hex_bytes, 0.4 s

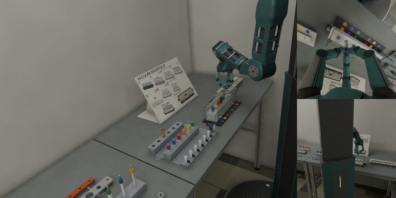R 374 535 1223, 0 100 0, -64 0 -77, 11, tips 0 -15 151, 11 6 151, -12 7 151. Base. Camera 674, -6 41 91, 99 15 0

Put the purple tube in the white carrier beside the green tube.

8017FC8347F17E8800FFF8008008008027F48017FE7F47F7800800800
